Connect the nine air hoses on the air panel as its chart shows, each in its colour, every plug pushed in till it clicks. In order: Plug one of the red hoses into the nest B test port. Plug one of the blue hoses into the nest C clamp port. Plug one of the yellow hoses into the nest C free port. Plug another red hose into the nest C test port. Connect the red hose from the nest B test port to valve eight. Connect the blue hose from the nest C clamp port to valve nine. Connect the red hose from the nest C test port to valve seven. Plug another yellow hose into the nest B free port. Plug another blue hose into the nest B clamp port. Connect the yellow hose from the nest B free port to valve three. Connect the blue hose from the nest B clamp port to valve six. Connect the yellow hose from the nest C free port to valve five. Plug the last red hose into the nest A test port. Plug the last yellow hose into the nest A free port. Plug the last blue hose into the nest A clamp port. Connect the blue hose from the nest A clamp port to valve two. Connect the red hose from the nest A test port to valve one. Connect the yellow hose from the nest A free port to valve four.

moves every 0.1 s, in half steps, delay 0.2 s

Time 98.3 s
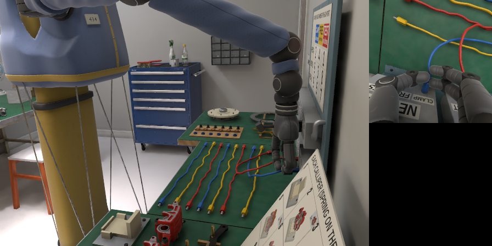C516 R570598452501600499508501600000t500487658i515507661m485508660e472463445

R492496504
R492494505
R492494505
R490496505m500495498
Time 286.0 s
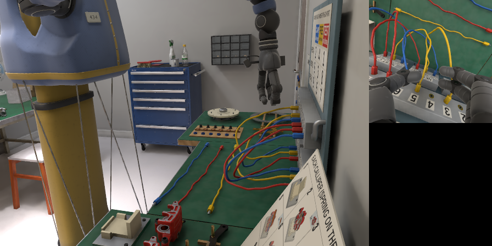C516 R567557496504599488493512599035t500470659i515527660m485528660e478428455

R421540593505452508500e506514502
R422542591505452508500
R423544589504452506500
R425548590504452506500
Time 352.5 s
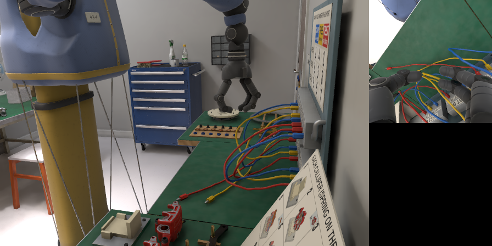C516 R539567502499600494596503527034t500471659i515528660m485528660e465436440

R415550454503552499500
R420556450503552499500e417570436
R424564440503556497500e408572437
R426572435503558499500e410566444
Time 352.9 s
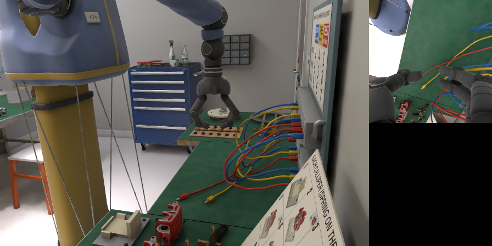C516 R519578491499600496599501487034t500471659i515528660m485528660e449448425

R431574432501558498500e416556455
R442576432501554498500e422558463
R454572434503552497500e424552468
R466558447503542499500
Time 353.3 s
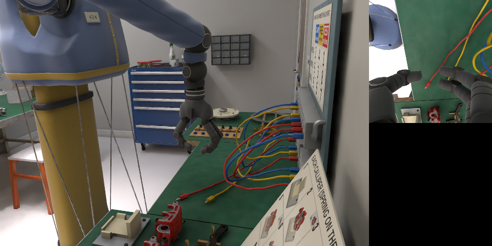C516 R504594476499600498585500447034t500471659i515528660m485528660e431460415

R479536465501526498500
R492516482501514498500
R498504495
hold
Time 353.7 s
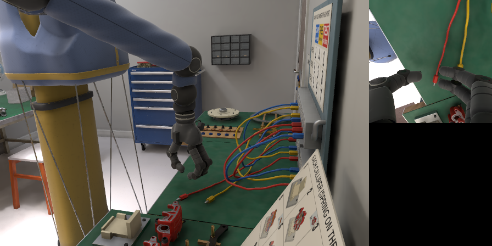C516 R498606466500600500568500426034t500471659i515528660m485528660e422466411

hold
R503504499497504501500t500506500i500494500m500494500
R506514496497508501500t500501500i500499500m500499500
R511522493497510501500t500505498i500496499m500496499e494556504
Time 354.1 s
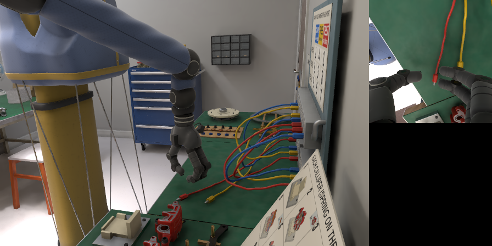C516 R498606465500600500566500425034t500471659i515527660m485528660e422467412

R514524492497512501500t500501500i500497500m500497500e474590501
R510528489497512503500t500503500i500495500m500496500e474606507
R510532489497512503500t500503501i500496501m500496501e479598511
R509534493497512501500i500496500m500496500e488580515
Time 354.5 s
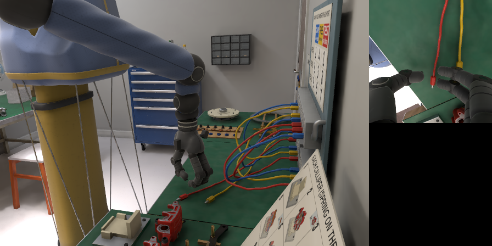C516 R500611463498600499560500420025t500475658i515523660m485523660e419482413

R508532496t500503500i500497500m500496500e496548511
R502524501498504499500t500501500i500499500m500499500
R499514502t500507496i500493497m500494497
R499508502t500502500i500499500m500499500
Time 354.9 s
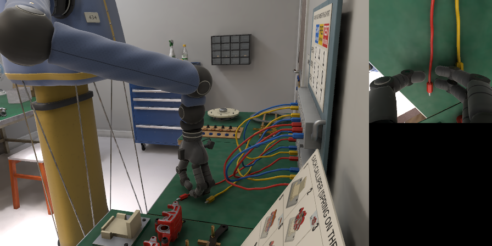C516 R502619461497600498555500416017t500479659i515518660m485518660e418494415

Rt500503499i500497499m500497499
Rt500499502i500503502m500502502
Rt500498502
Ri500504503
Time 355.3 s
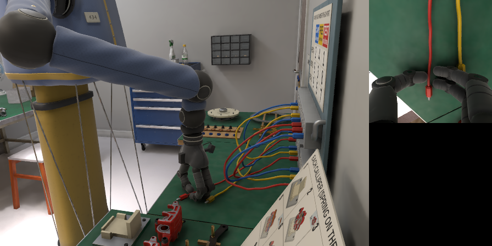C516 R502620461497600498554500416010t500483657i515515658m485516659e418494415

Rt500504502i500497502m500496501
hold
R499502502t500504501i500496501m500495500
Rt500504500i500495500m500495500
Rt500504500i500495500m500495500
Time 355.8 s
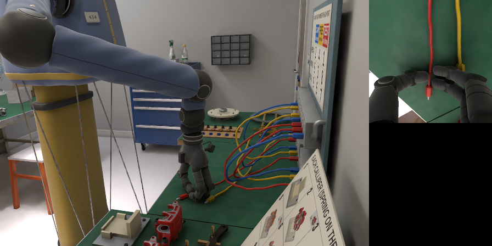C516 R502620461497600498554500416005t500486659i515514660m485512660e418494415

Ri500495500m500495500
Rt500504499i500495500m500494499
Rt500500499i500495500m500494499
Ri500495499m500499499
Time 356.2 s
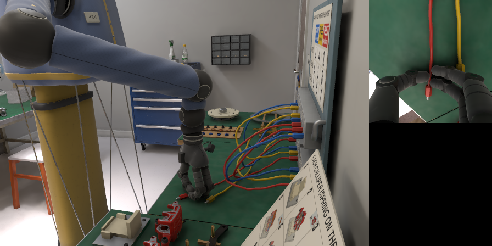C516 R502620461497600498554500416001t500487659i515511660m485509661e418494415

Ri500494499
Rt500501500i500495500
R496504505i500495500
Ri500495500
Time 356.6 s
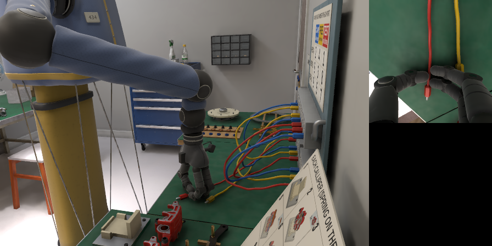C516 R503620461497600498554499416001t500485659i515508660m485509661e418494415

Rt500503499i500498499m500498499
Rt500504498i500497498m500496498
Rt500506497i500496497m500495497
hold
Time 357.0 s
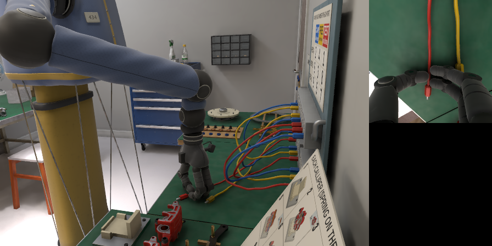C516 R503620461497600498554499416001t500485659i515508660m485509660e418494415

hold
Ri500496499
hold
hold
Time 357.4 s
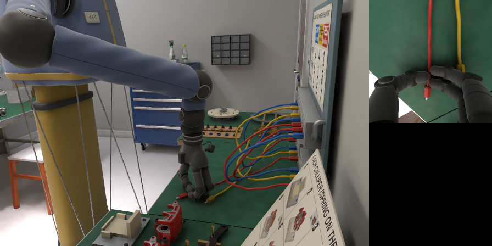C516 R502620461497600498554500416000t500486658i515508659m485508660e418494415

hold
hold
hold
hold
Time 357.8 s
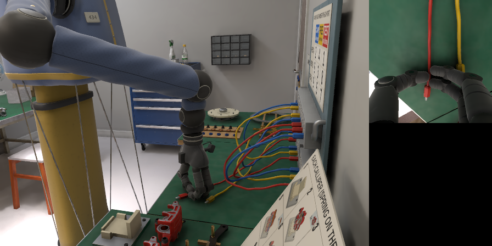C516 R502620461497600498554500416000t500486658i515508659m485508660e418494415

hold
R497500503
R497496503
R494488504
R492476505501500498500
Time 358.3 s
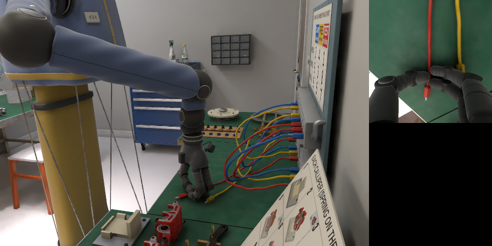C516 R502620461497600498554500416000t500486658i515508659m485508660e418494415

R490464505501500496500e469510493
R489456507e460526494
R489460507503498499500e465532498
R492468504501500498500e470528500
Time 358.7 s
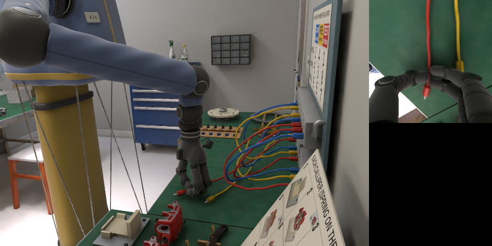C516 R501615461499600498554499416000t500486658i515508660m485508660e412496413

R494480504e480520501
R499490504500500500500
hold
hold
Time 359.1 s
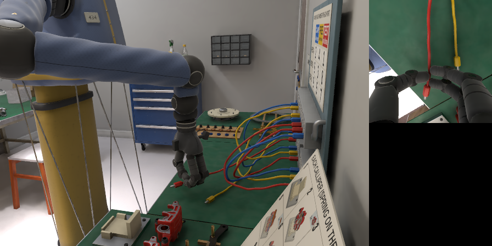C516 R499609462500600499554499416000t500486658i515508660m485508660e408499413

hold
hold
R501488515500492500500e511482498
R505474532498480499500e527466497
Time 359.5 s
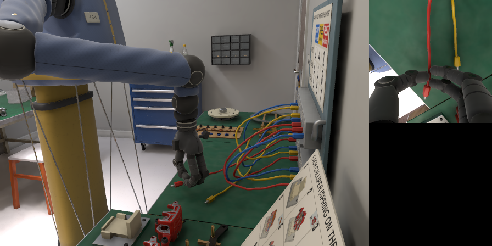C516 R499610462500600499554500416000t500486658i515508660m485508660e408499413

R516452557497466501500e547468504
R525438577497452501500e562474512
R537430586497444501500e578470520
R547428587497442503500e592462527
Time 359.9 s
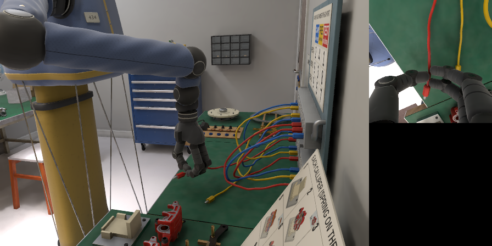C516 R503601472500600498573498431000t500486658i515508660m485508660e417493414

R556428584497440503500e605442534
R563430583497440503500e609432540
R569432578497440503500e607428545
R573436575497440503500e602434552
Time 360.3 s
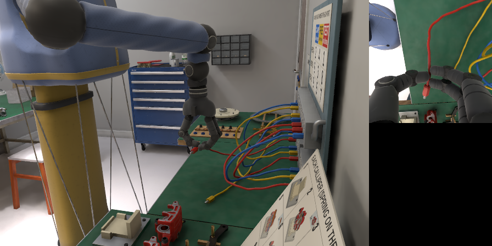C516 R514587490501600496595498469000t500486658i515508660m485508660e439481421

R578440573497442503500e596436556
R580442572497442503500e596438565
R583444571496440505500e590442569
R585444571496440505500e587448576
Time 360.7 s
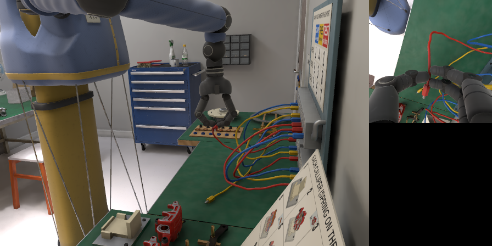C516 R531574505500600493599501513000t500486658i515508660m485508660e461466434

R585448569497440503500e579450576
R588450568497440503500e575444581
R587458566496440505500i500496498e575412593
R589458564496440505500e574376612
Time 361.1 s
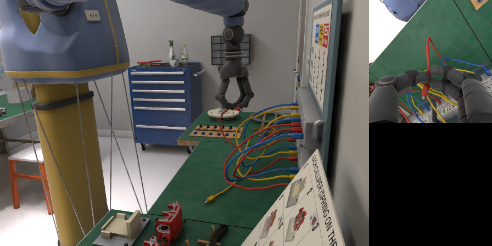C516 R549564520500600491584505555000t500486658i515508660m485508660e479454452

R594468562497440503500e569370627
R595488556496438505500e562412629
R591512535496438505500e552472608
R586532516499442504500e544516584
